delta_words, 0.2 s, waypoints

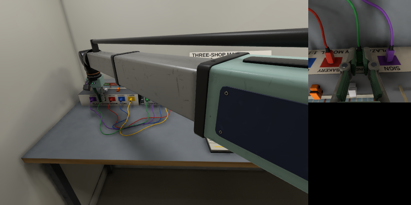R -305 365 702, 0 100 8, -100 0 4, 11. Base. Camera 421, -2 49 87, 100 3 0

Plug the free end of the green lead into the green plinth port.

R right 1 near 3 tipaway 0 open 11 B500500500
